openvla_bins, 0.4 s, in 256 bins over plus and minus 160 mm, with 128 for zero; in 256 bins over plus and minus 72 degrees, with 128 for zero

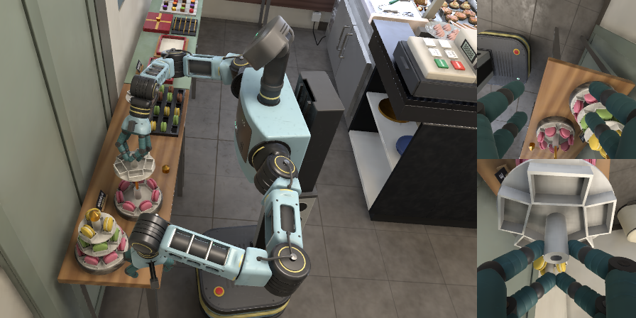R -334 -6 1261, -24 94 26, 96 27 -11, 17, tips 19 -17 131, 19 17 131, -19 6 128, -19 -8 128. L -227 270 1036, -17 51 84, -95 13 -27, 63, tips 19 40 131, 19 -40 131, -19 -40 131, -19 40 131. Base. Camera 1203, 11 -68 -73

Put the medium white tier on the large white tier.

127 133 134 128 128 128 5 128 128 128 128 128 128 128 128 128 128 128 128 128 128 128 128 128 128 145 128 128 128 128 128 128 128 128 128 128 128 128 128 128 128
